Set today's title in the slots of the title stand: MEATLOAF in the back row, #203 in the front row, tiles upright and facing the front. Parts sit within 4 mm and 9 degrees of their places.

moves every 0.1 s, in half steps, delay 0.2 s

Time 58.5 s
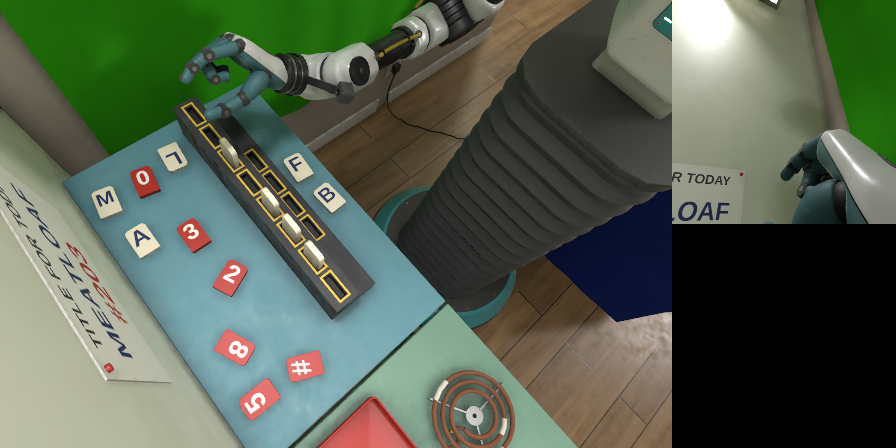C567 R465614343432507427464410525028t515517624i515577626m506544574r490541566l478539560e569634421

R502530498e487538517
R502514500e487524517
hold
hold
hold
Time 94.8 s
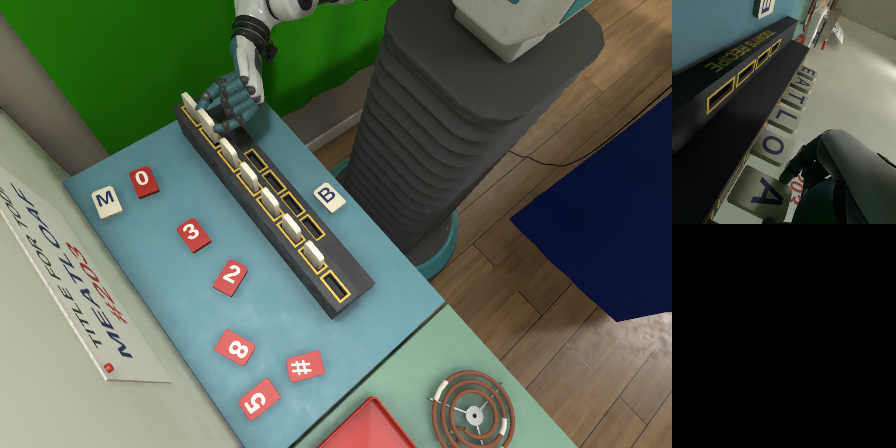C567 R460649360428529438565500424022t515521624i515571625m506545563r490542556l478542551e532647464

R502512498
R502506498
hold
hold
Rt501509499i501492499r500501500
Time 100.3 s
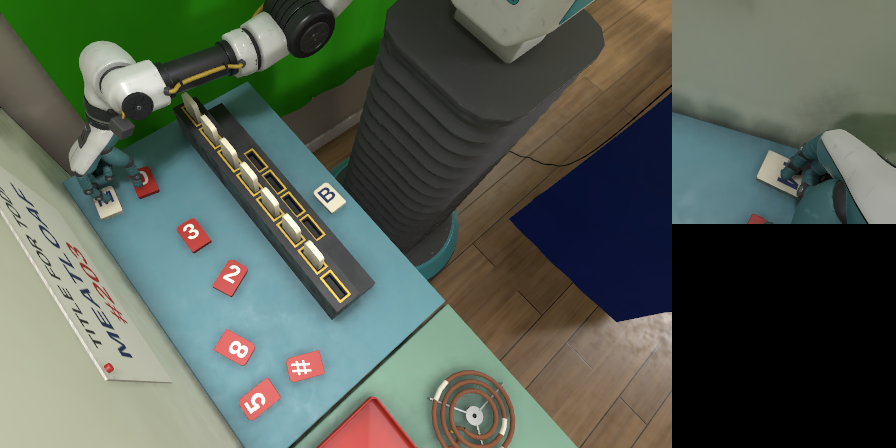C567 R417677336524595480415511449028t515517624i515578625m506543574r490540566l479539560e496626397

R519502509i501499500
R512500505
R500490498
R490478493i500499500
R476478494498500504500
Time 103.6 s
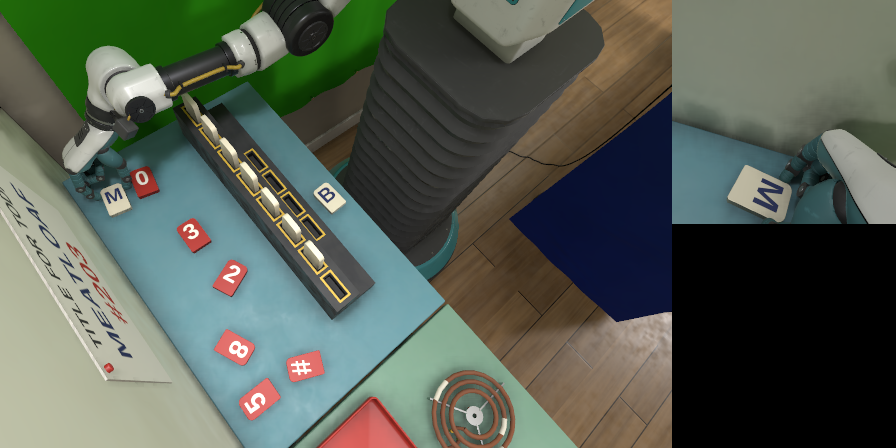C567 R411680337514596475414500450023t515520625i515573625m506543574r490540566l479539560e495626399

R504486500t500512498i501489498m500500497r500500497l501501497
R506464500500498500500m500500497r500500497
R512448501498488506500m500500497r500500497l500500498
R524444502497474516500t501511498m500500497r500500497l500500498
R536448503496460526500
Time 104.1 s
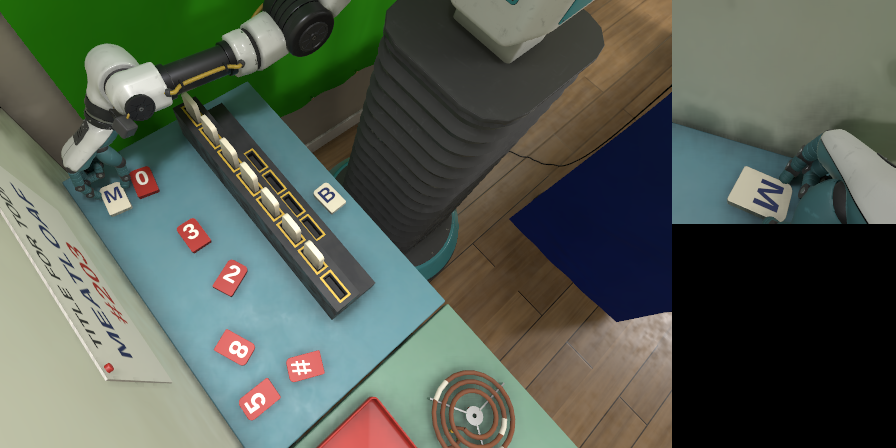C567 R411678337514596475414500449021t515521624i515572625m507543569r490540561l479540555e496627399

R542448501495450536500m500500497r500501498l500501498
R546448499493446544500
R548448500492446548500
R548448504492450550500m500501498r499501499l500501499
R548450508492454552500
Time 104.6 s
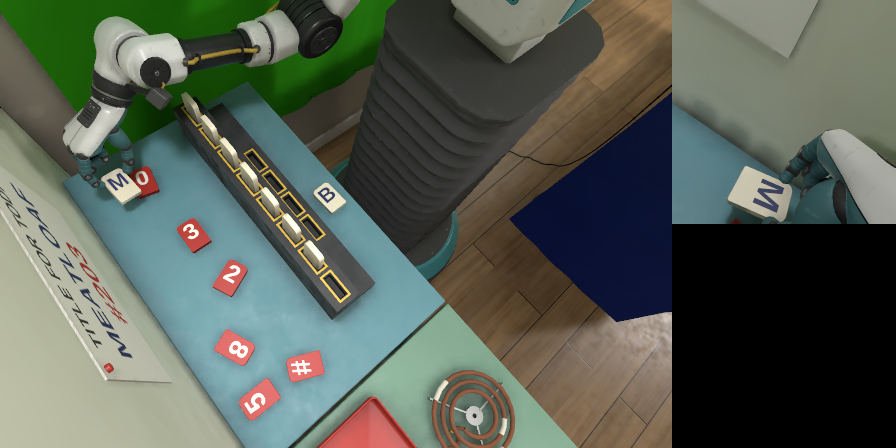C567 R418665337499597474438479425021t515521624i515572625m507544564r491541558l479540552e501636407

R545456509492458550500
R539460509493466546500m500501500r500501499
R531468508495474536500
R526478506496482526500
R516486503499488516500
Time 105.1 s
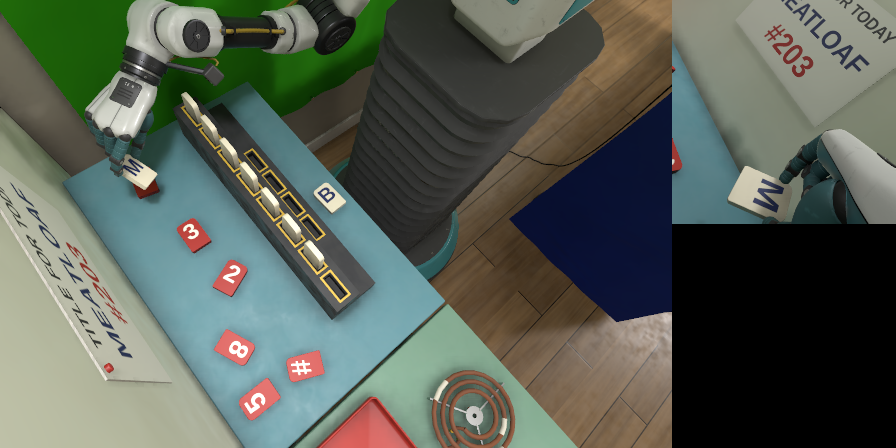C567 R427654338473589465480459411021t515521624i515572625m507545563r490541557l478541552e508644419

hold
R504496500500498502500
hold
hold
B500502500
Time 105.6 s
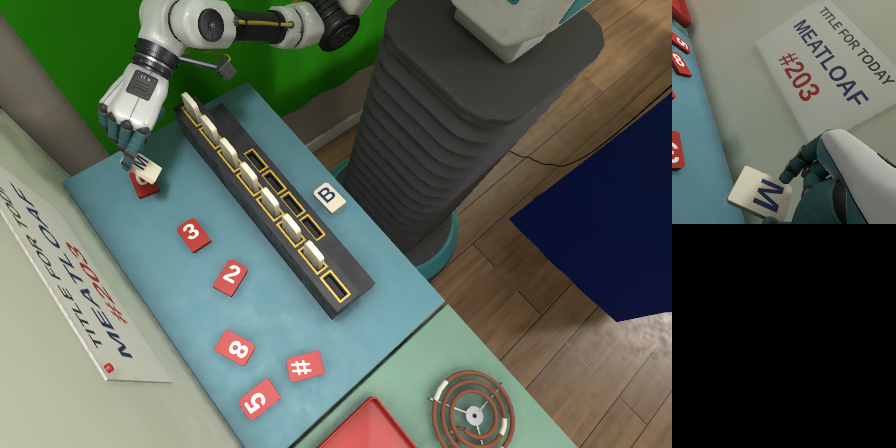C567 R430651339463583459498455411022t515521624i515572625m507545563r490542556l478541551e510645422

B500509500
B500519500
B500529500
B499539500
R506494496 B499547499
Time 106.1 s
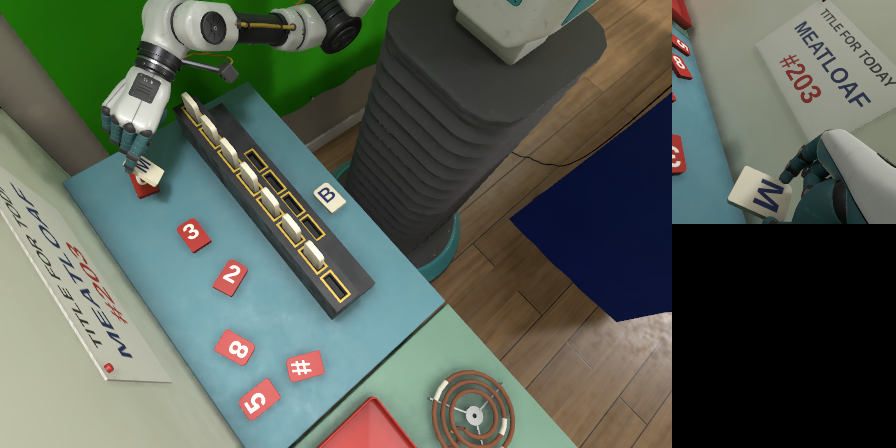C567 R432651337463583459498455411022t515521624i515572625m507545563r490542556l478541551e513645419

B499554499
B499560500
B499563500
B499566499
B499567499
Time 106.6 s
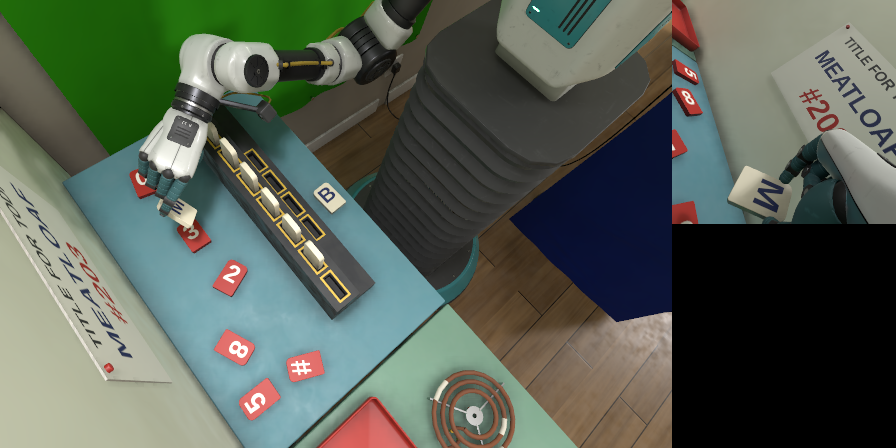C567 R451651318463583459498455411022t515521624i515572625m507545563r490542556l478541551e530645400

B499566500
B499564500
B499561499
B500556499
B500548500
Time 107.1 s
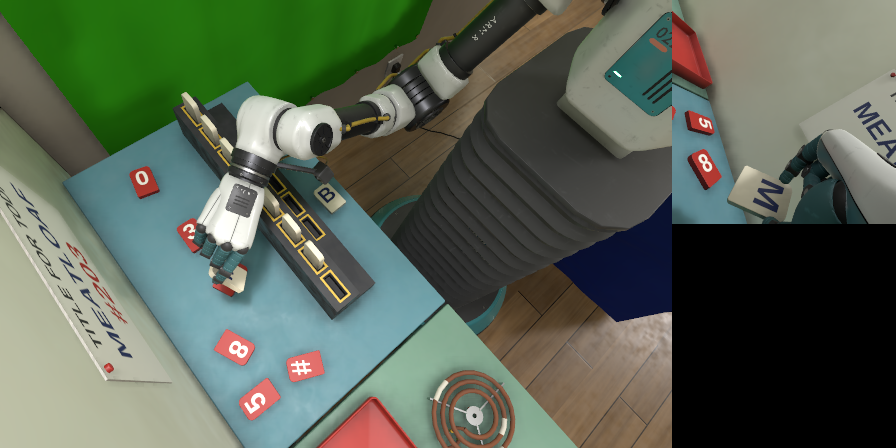C567 R472651294462583459497455411022t515521624i515572625m507545563r490542556l478541551e553645375

B499539500
B499531500
B500521500
B500511500
hold
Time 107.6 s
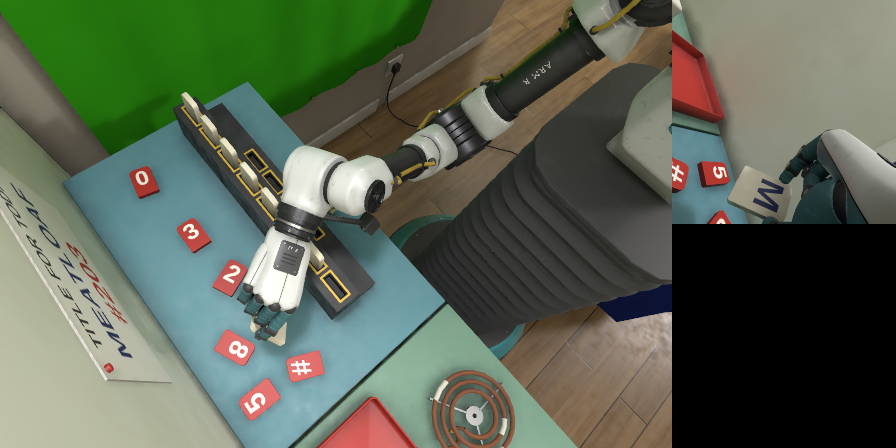C567 R490651274462583460497455411022t515521624i515572625m507545563r490542556l478541551e569645357

hold
hold
hold
hold
hold
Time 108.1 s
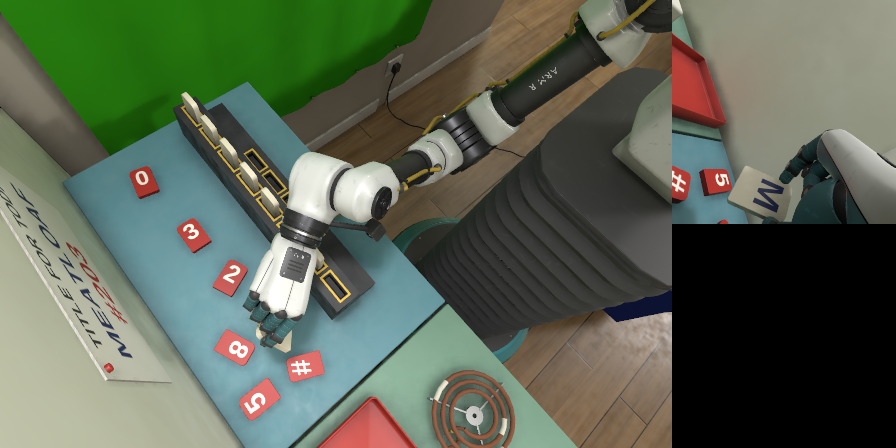C567 R491651273463583459497455411022t515521624i515572625m507545563r490542556l478541551e571645355

hold
hold
R504496502500498502500
R518488505499492514500
R537480511498484528500
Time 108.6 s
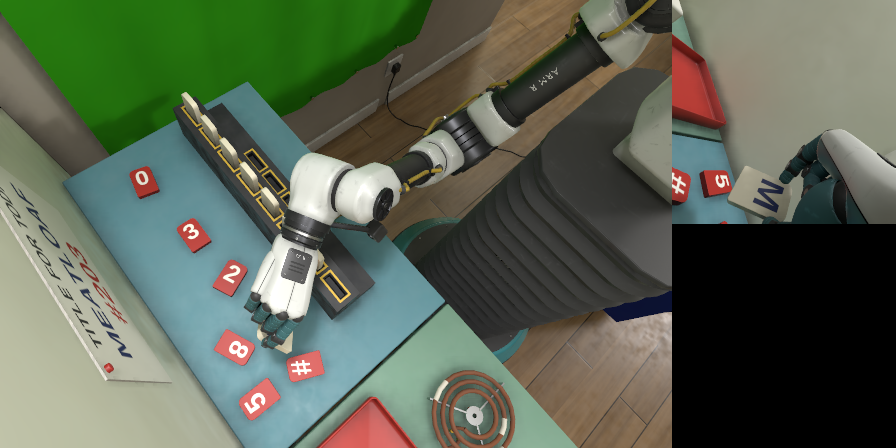C567 R491651272462583459497455411022t515521624i515572625m507545563r490542556l478541551e571645355

R560474523495474544500
R580470534494468558500
R591472547495466566500
R590474553499468568500
R582484556505470569500
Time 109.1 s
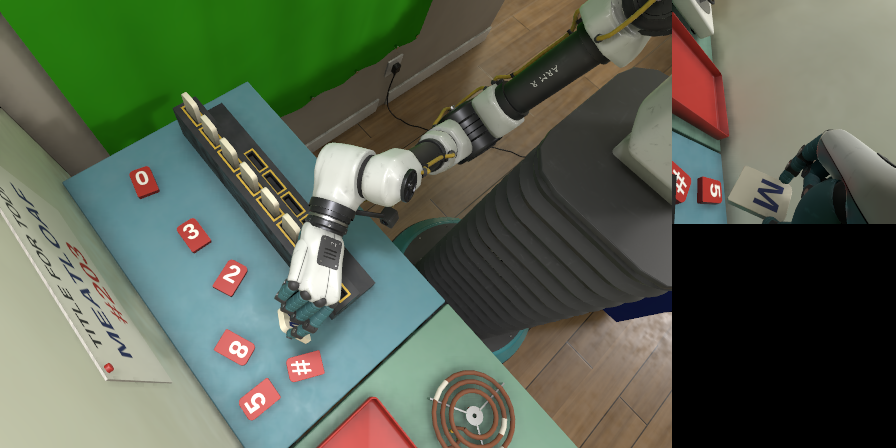C567 R499647275451573452519455413022t515521624i515572625m507545563r490542556l478541551e578649366

R568496557509474569500
R546512552511480561500
R525524540514486549500
R504528520512492533500
R496528506507496519500
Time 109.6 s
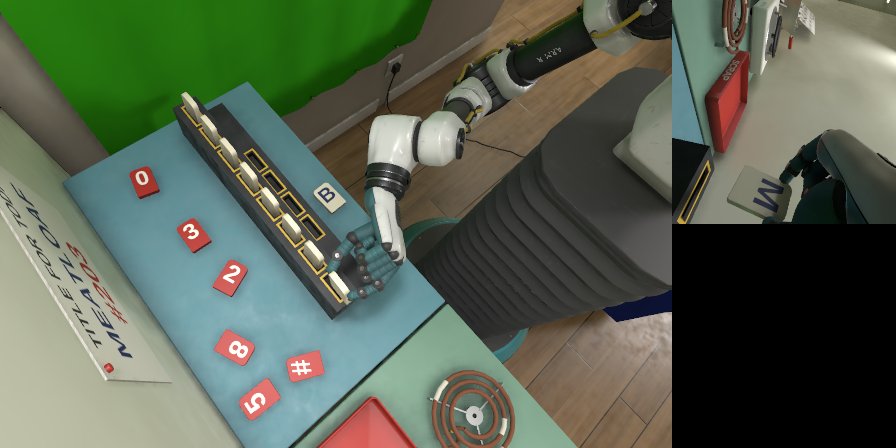C567 R519643290430537438561485422022t515521624i515572625m507545563r490542556l478541551e588648392

R494516498504498506500
R498506498
hold
hold
hold
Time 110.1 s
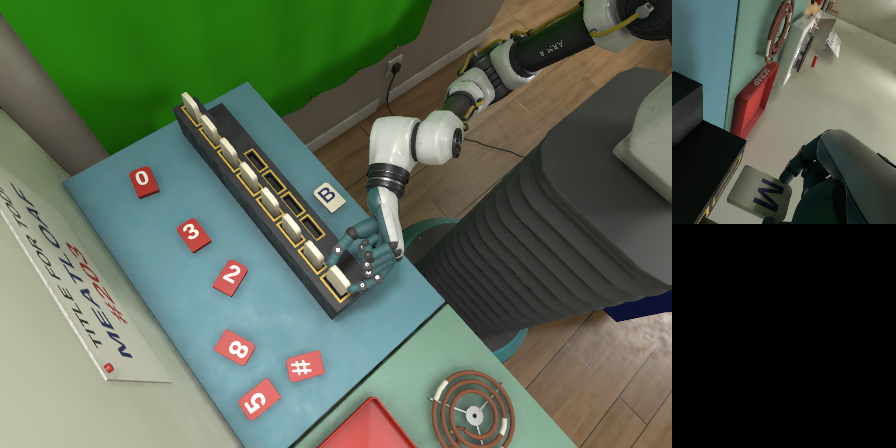C567 R518648292428529437565500424022t515521624i515572625m507545563r490542556l478541551e590647396

hold
R500498496
hold
hold
hold
R502502500498502500500
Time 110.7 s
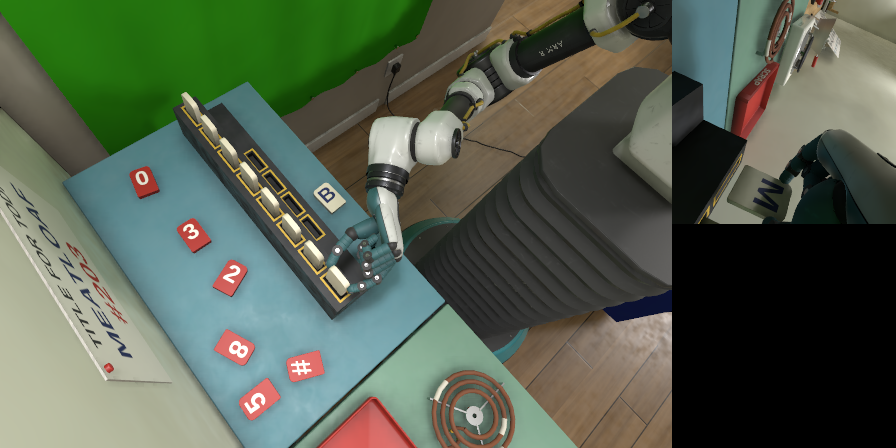C567 R518648292428530437565500424022t515521624i515572625m507545563r490542556l478541551e590647396

R502508500496502500500
R502514500
R502518500
R502520498
R502520498
R502512498
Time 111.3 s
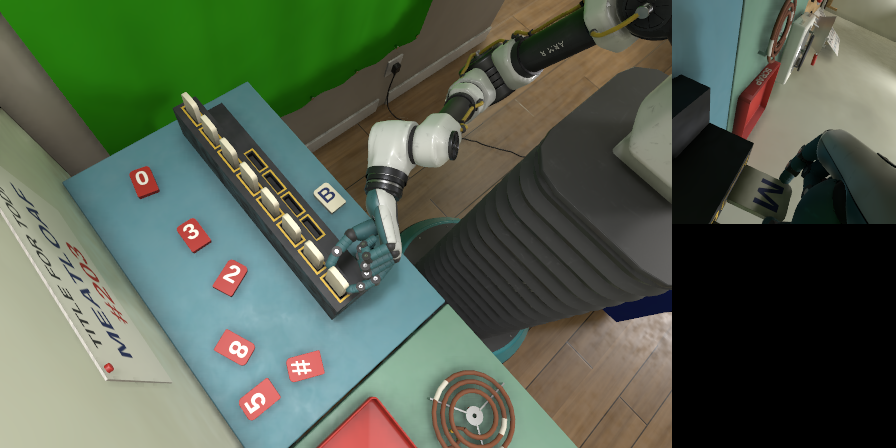C567 R518650292427528438565498424022t515521624i515572625m507545563r490542556l478541551e591647396

R502506498
hold
hold
Rt501509499i501492499r500501500
Rt500503500i500497500
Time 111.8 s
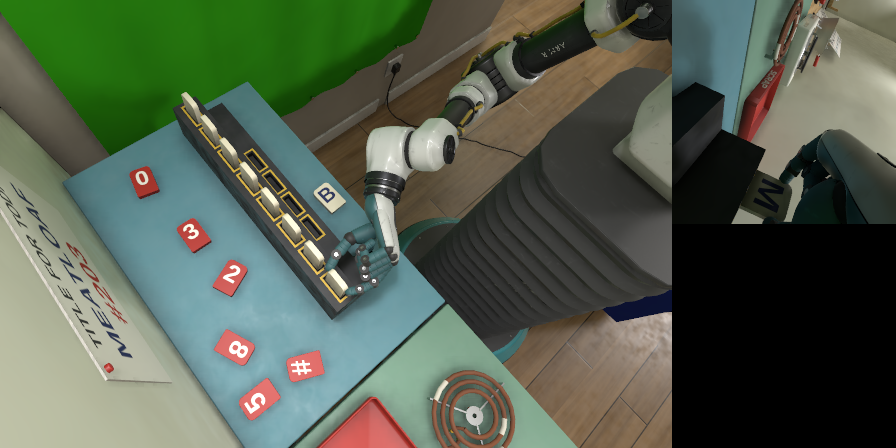C567 R518654292427528438565498424022t515521624i515572625m507545563r490542556l478541551e593648396

Rt500499500i500501500r500499500
Rt500497500i500503500r500499500
Rt500496500i500504500
hold
Rm500499504r500499502l500499502
Rt501499500m500499506r500499506l500499503
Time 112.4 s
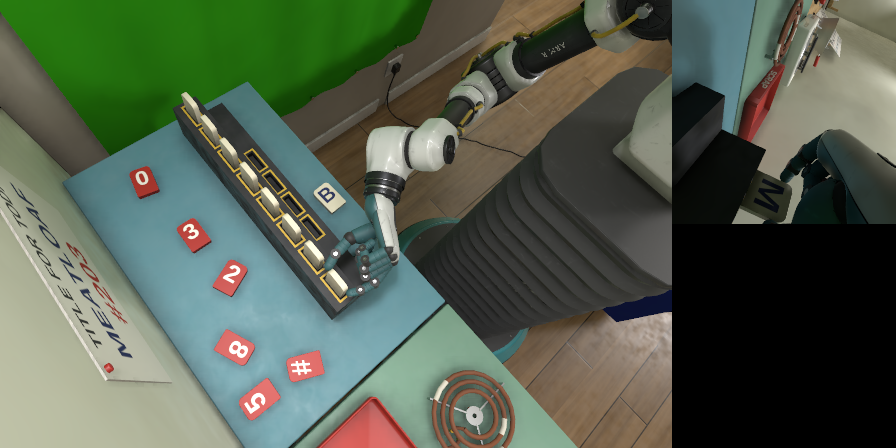C567 R518654292427529438565498424026t514518625i514575626m507545563r490542556l478541551e593648396

R504494500m500500506
R513480509i501500500m500500506l501499505
R521462514498500500500m500499505r500500502
R500440494496502496500m500499504r500500502l500499504
R468430468497508492500r500500502l500500502
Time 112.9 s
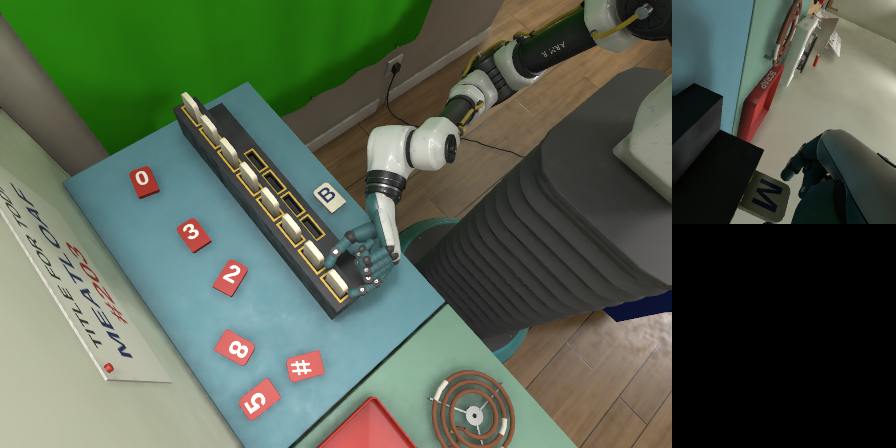C567 R519653293427529438565498424029t515517625i515576626m507544570r490541562l478540555e593647397

R434446447501512480500r500500502
R418480440508516469500r500500502
R412512437515518459500
R418532438518518451500
R434544441520514447500
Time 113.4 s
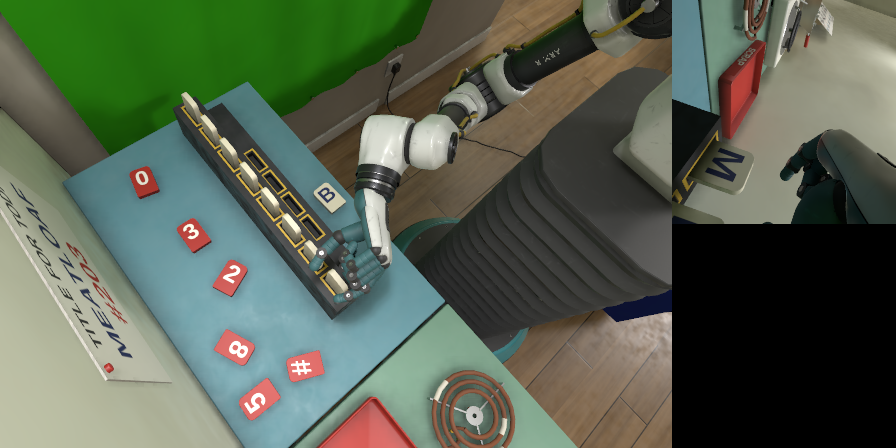C567 R510642286427538443558491419028t515517625i515576626m507543574r490541565l479539559e584649383

R450548442522514446500
R468550445524512448500
R482548446524510450500
R494544451526508450500
R503538454526506452500
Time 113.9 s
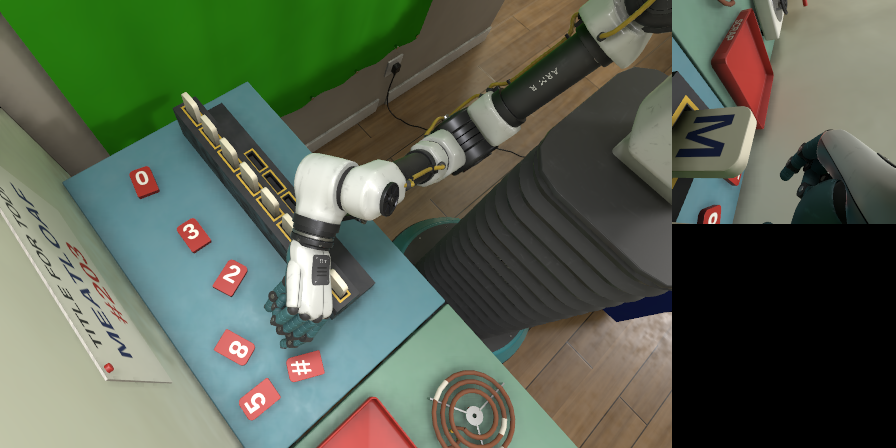C567 R494654272447575461542483411028t515517625i515576626m507543574r490541566l479539559e571645353

R513534459528506454500
R519530463527506458500
R524526470527504462500
R524524476524502468500
R523522482522502474500
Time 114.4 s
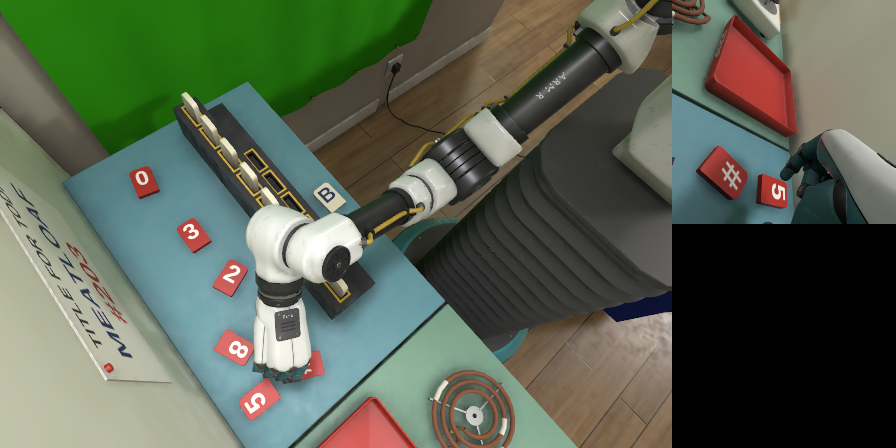C567 R496666262482597483530489405028t515517625i515576626m507543574r490541566l479539559e562632333

R519522489517502481500
R512520495511502489500
R508518499506502494500
hold
R504502500
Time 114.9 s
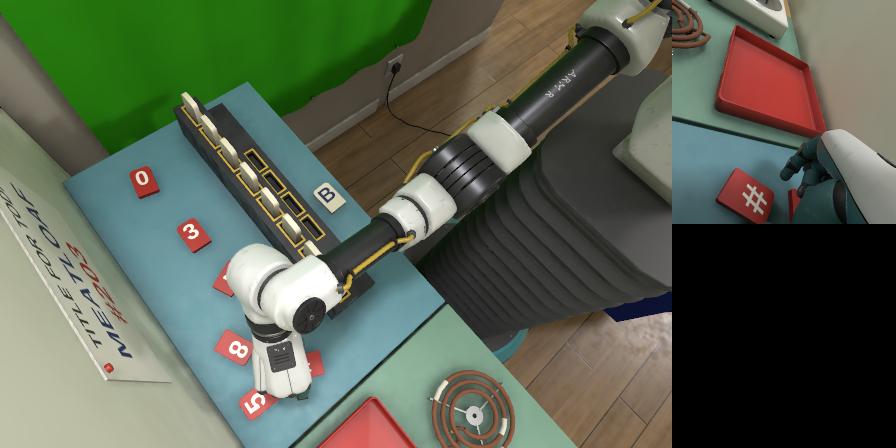C567 R501672259502600499527499404028t515517625i515576626m507543574r490541566l479539559e558621323

hold
hold
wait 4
R504494502
hold
hold
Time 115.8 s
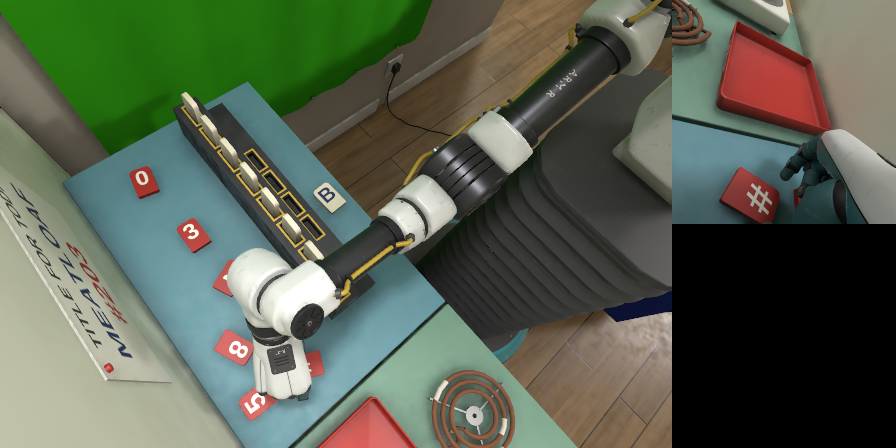C567 R502674258503600501527500404028t515517625i515576626m507543574r490541566l479539559e557621322

hold
R504510500500498500500t500498500i500502500
R504522500
R504526500t500499500
R504518500500500500500
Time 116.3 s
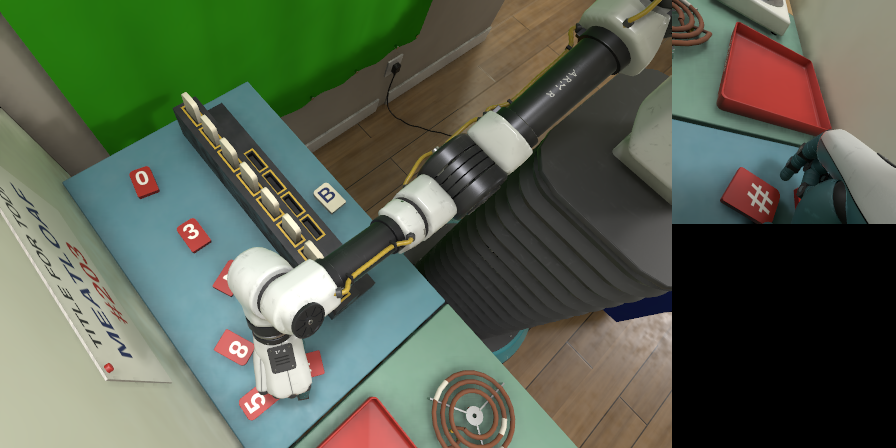C567 R502675259503600501527500404029t515516625i515577626m507543574r490541566l479539559e557621323

R504510500
hold
R502498498
hold
hold
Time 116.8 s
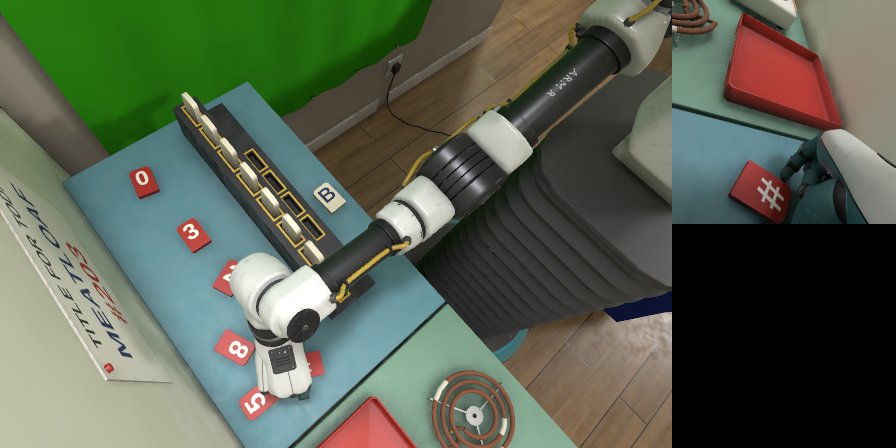C567 R502680259504600501527500404031t515515625i515578626m507543574r490541566l479539559e557620322

hold
Rt500506500i500495500
hold
Rt500505500i500495500
Rt500505500i500495500
Rt500500499i500494500
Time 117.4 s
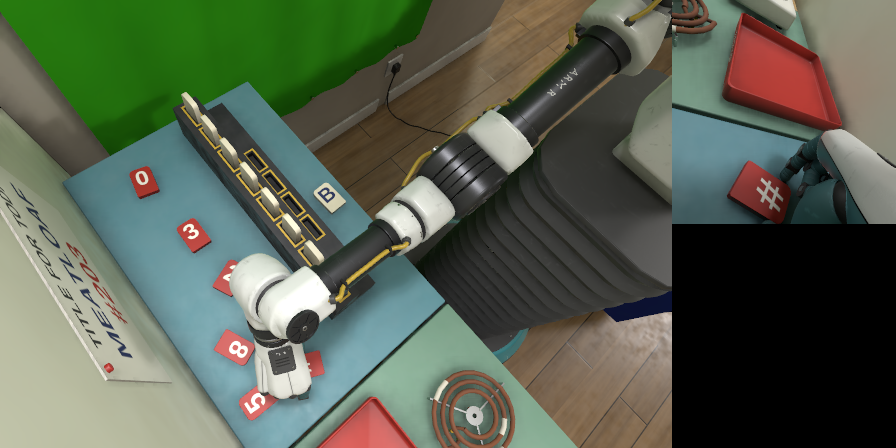C567 R502680259504600501527500404026t515518625i515576626m507543574r490541566l479539559e557619322

Rt500503499i500496499
Rt501508498i501492498m500500498r500500498l500500498
Rt501514498i501490498m500500497r500500497
R502492502t501513498m500500497l501500497
R502476502i501490498m500500497r500500497
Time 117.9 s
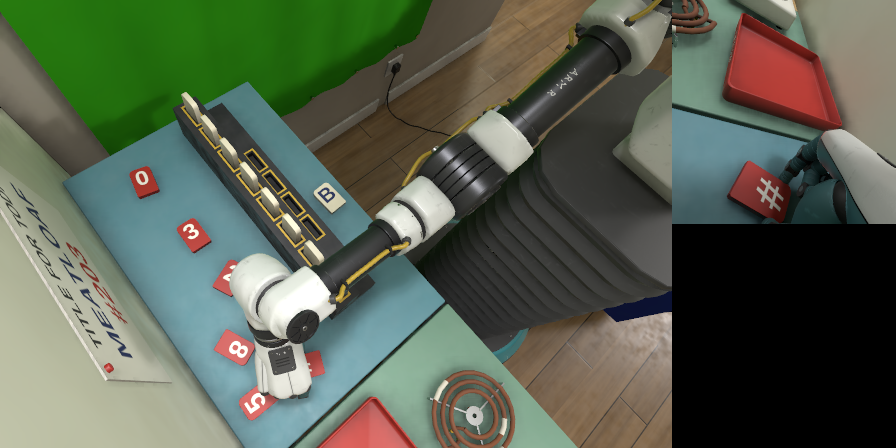C567 R502680259504600501528500404022t515520624i515571625m507544573r490541565l479539558e557619322

R498458500498504504500i501488497m500500497r500500497l501501498
R482452501489514513500m500500497l500500498
R465458505480526523500m500500497r500500497l500500498
R453464515474534528500
R450464522470538532500i502489498m500500497r500501497l500501498
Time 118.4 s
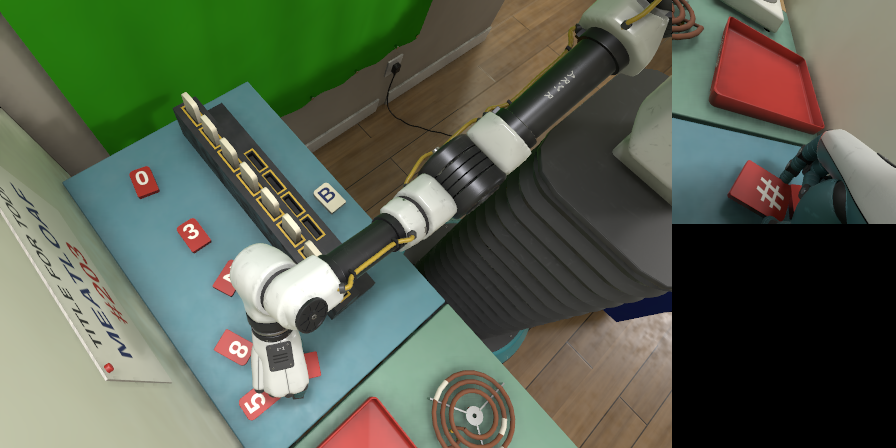C567 R499673259498600496522497402021t515522624i515572625m507544568r490540561l479540555e558623324

R453460537467540536500
R460456549467540538500
R467450562465538539500t500511498m500501498r499501499l500501498
R477446570465534541500
R488442579465530541500
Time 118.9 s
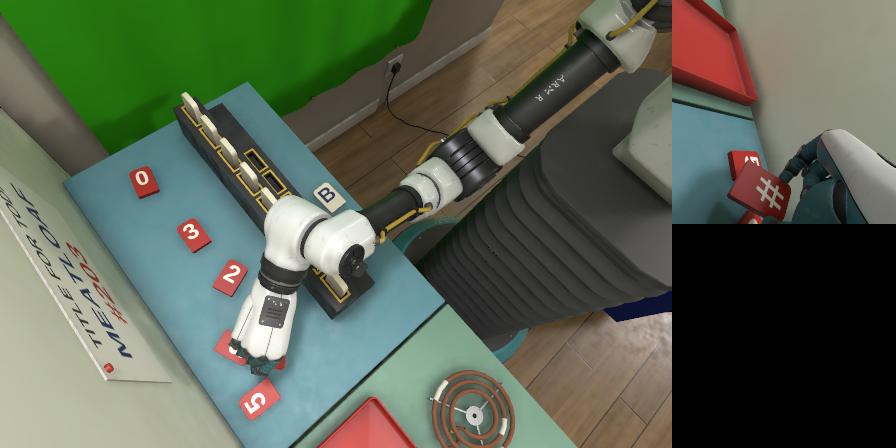C567 R486663266465591477493473404021t515522624i515572625m507544564r491541557l479541552e567639339

R500436584469526542500r500501499
R510436585473520542500
R520436582475516544500
R530438580477512544500
R538438579481508545500
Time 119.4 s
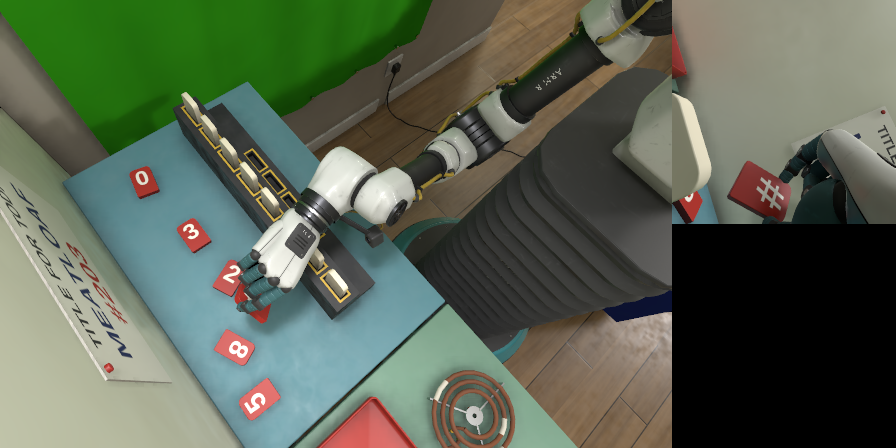C567 R483648286431565467488445418021t515522624i515572625m507545563r490543556l478542551e581650362

R548442578486504547500
R557448574492498550500
R567460565498490552500
R572474558506484555500
R561496543513484547500
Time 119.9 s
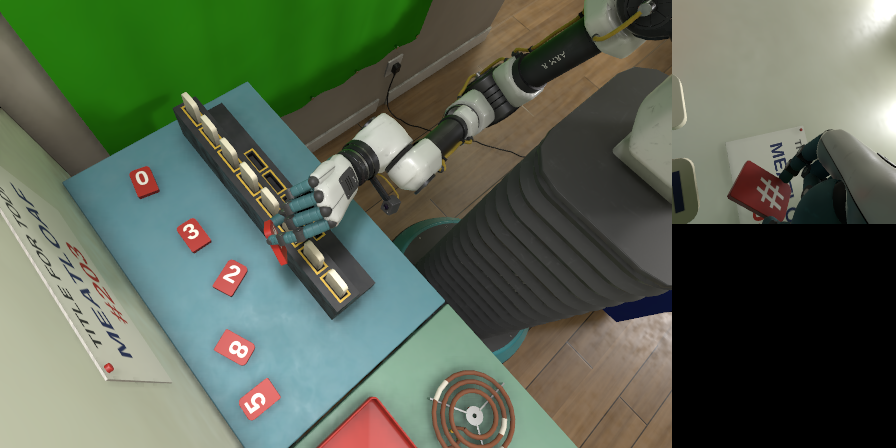C567 R492634303413533463506434426021t515522624i515572625m507545563r490543556l478542551e593651387

R548516530515484539500
R541528519520482534500
R537548521528478534500
R532572526537476537500
R520590532542476533500
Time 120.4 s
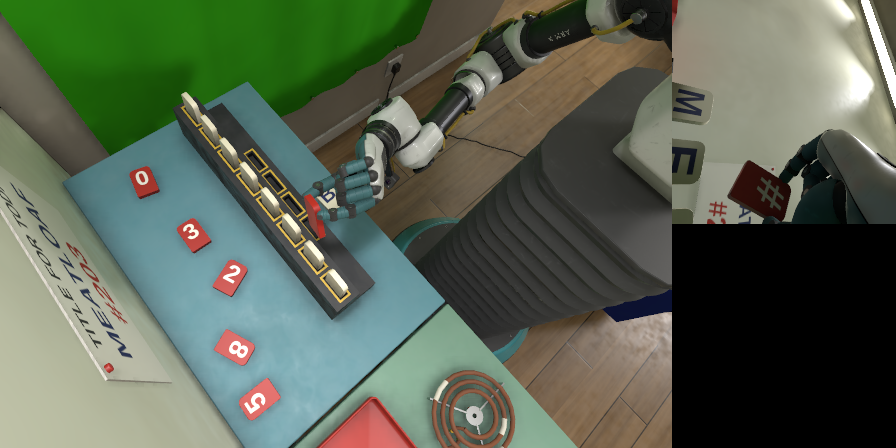C567 R508633314413502451542452423021t515522624i515572625m507545563r490543556l478542551e597643408

R507596535542478529500
R493590534539484521500
R486578529533488517500
R483556517521494510500
R485538507514496505500
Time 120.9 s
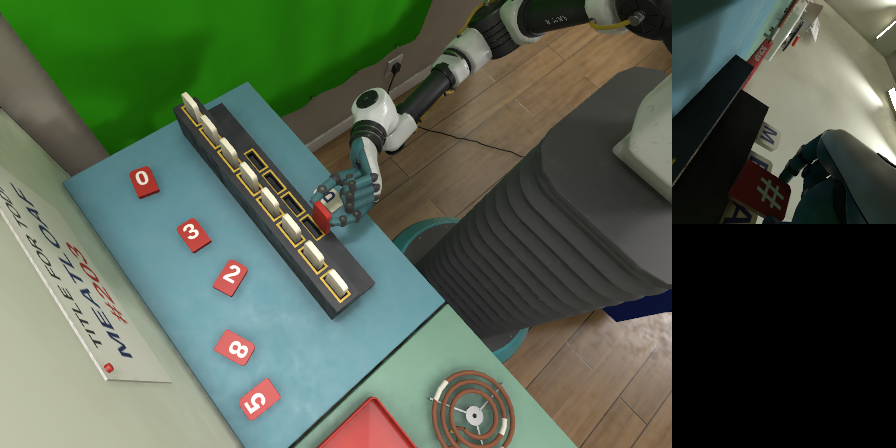C567 R511654322423501437563491423021t515522624i515572625m507545563r490543556l478542551e593635417

R492520501
hold
R500500498
Rt502511498
hold
hold
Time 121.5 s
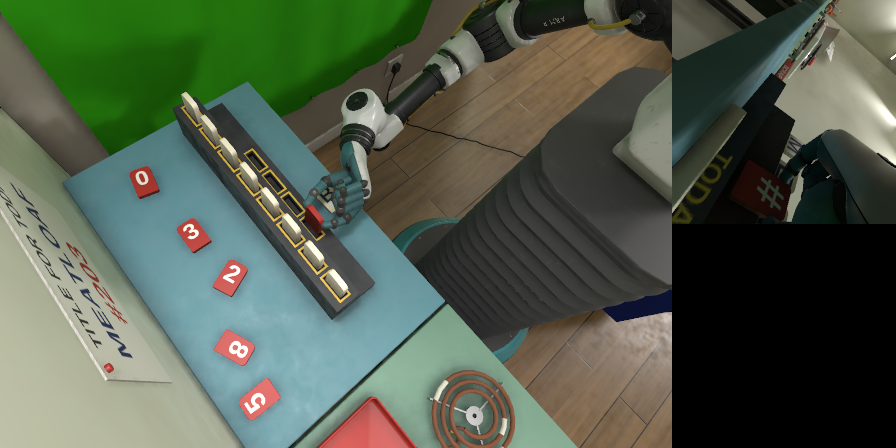C567 R508662323424503435565500424021t515522624i515572625m507545563r490543556l478542551e590636416

hold
R498498498
hold
hold
hold
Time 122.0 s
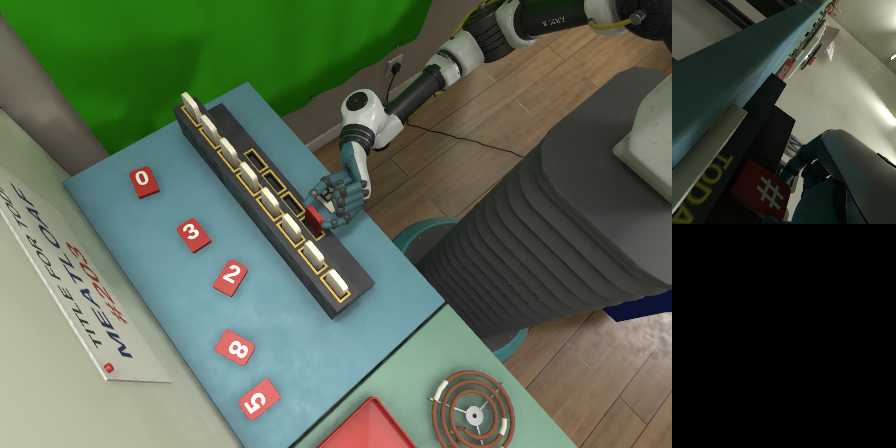C567 R508662323424503435565500424021t516522624i515572625m507545563r490543556l478542551e590636415

R500500498
R500504498502500500500
R502512498
R502518498
R502520498
R500518498
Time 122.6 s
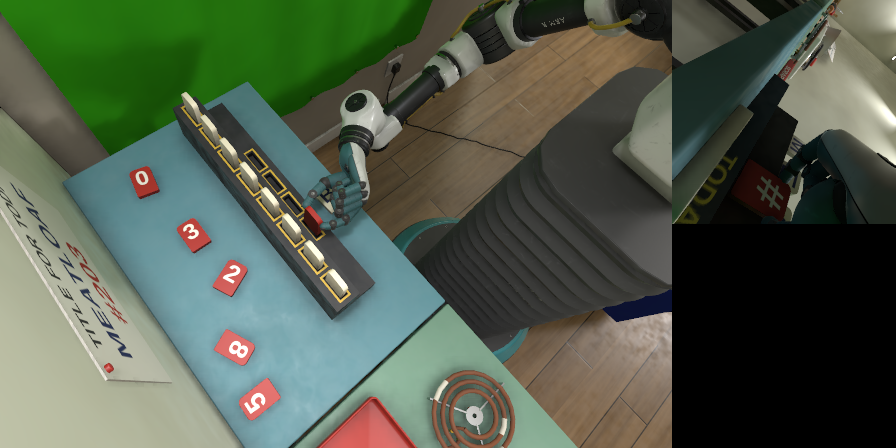C567 R508663323424504435565500424021t516522624i515572625m507545563r490543556l478542551e590637415

R500512498
R500506498
hold
hold
Rt500509499i501492499
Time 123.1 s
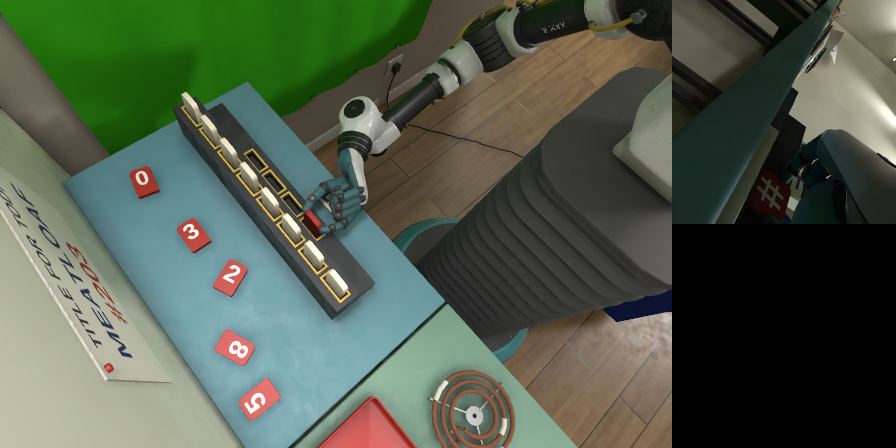C567 R508668323424504435565500424021t516522624i515572625m507545563r490543556l478542551e591639412

Rt500503500i500497500
Rt500499500i500501500
Rt500497500i500503500
Rt500495500i500505500
Rt500495500i500505500m500499505r500500503l500499504
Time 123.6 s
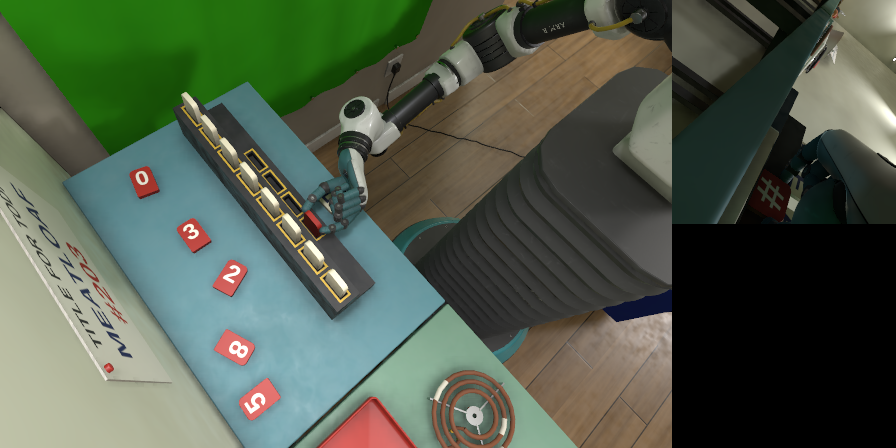C567 R508668323424504435565500424023t515520625i515573626m507545563r490543556l478542551e591639412

Rt500497500i500503500m500498507r500499504l500499503
Rm500499507r500498507l501498505
R502496500m500500506l500500503
R513484509498500500500r500501503l500500503
R521468518492504497500r500500502l500500503
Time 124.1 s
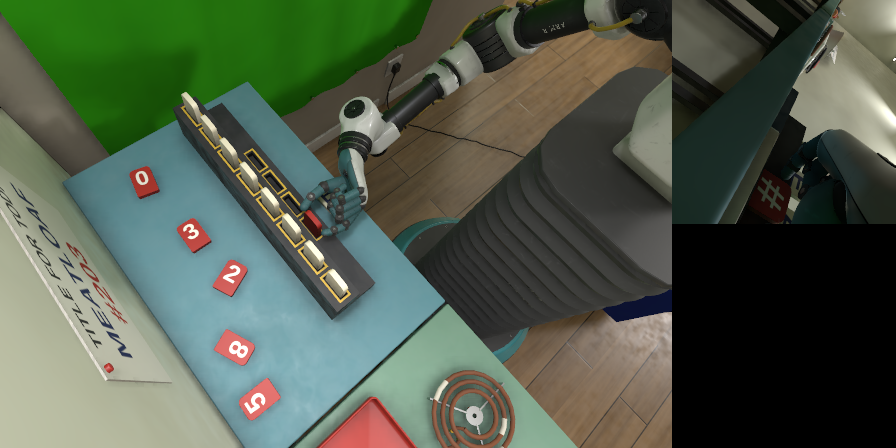C567 R508668323424504435565500424030t515515625i515578626m507543570r490541561l478540554e591639412

R511444515477510490500m500500501r500500502l500500502
R494424506461516481500r500499502
R476416498450520476500l501500501
R466418497446522476500
R460424501442522476500
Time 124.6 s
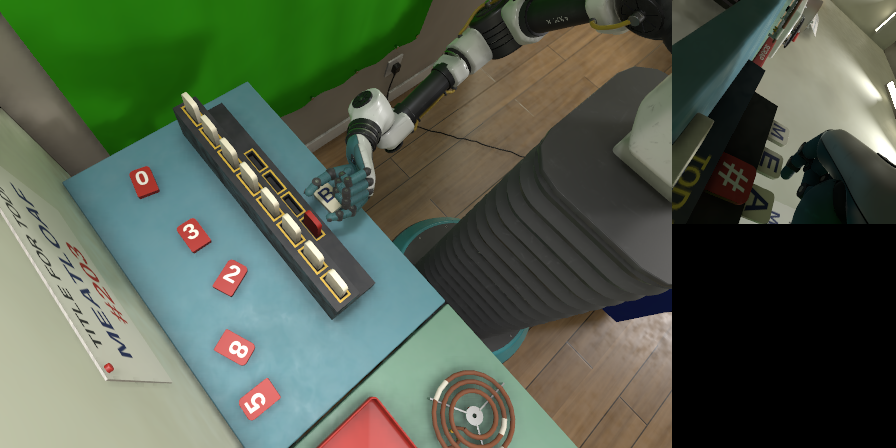C567 R509656326420499440559480422030t515515625i515578626m507543574r490541566l478540558e594635417

R458428503442522476500l500499501
R458436505442520476500
R455440507440520475500
R453448507440518475500
R453454507442518476500
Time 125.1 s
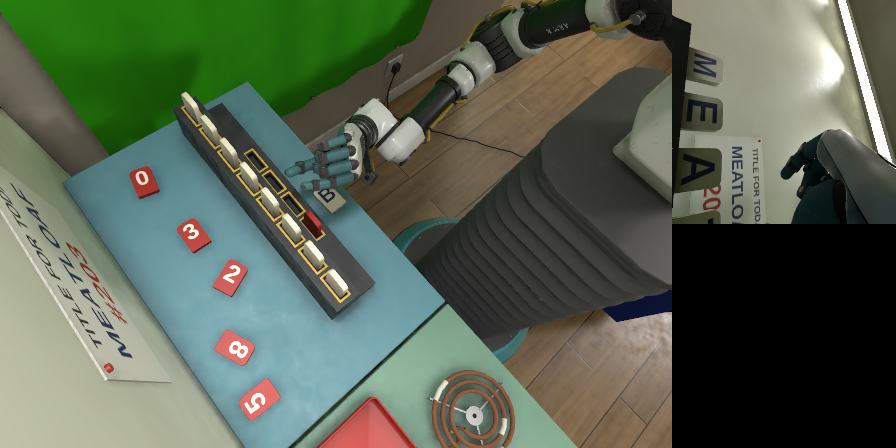C567 R500640328411493455539438432030t515515625i515578626m507543574r490540566l479539560e595639412

R454460505442518476500
R452468504442518476500
R452476500444518474500
R450482498446518474500
R450488494448518472500
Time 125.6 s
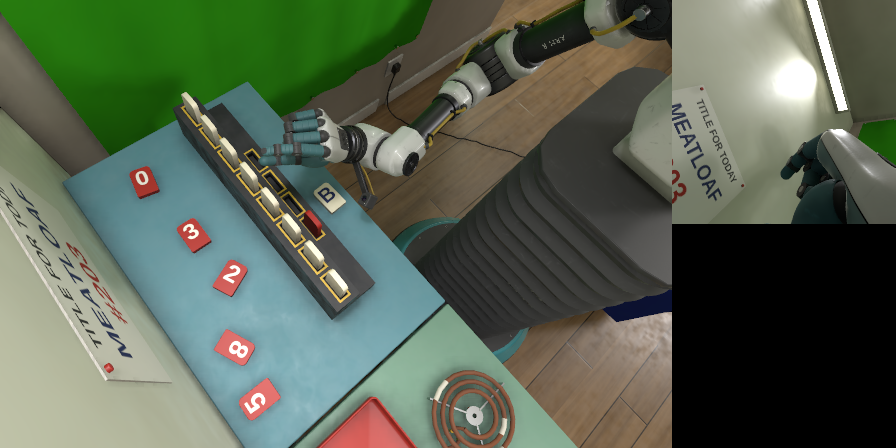C567 R488629331404494472515406469030t515515625i515578626m507543574r490540566l479539560e593645402

R450496492452520468500
R451506486455520464500
R449512480457518463500
R452522470461518459500
R455528464465518455500
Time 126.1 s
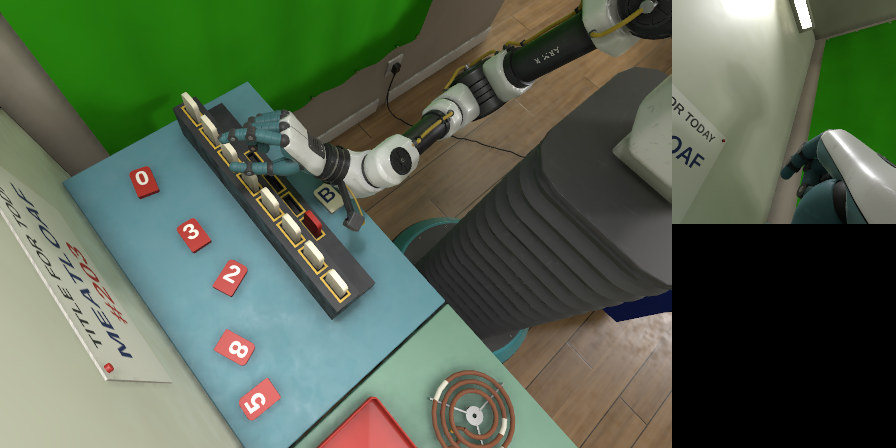C567 R473629330401513489486402517030t515515625i515578626m507543574r490540566l479539560e585649388

R457538457470516448500
R462546451474514442500
R470554444479510436500
R479562438485508431500
R491566435492504423500
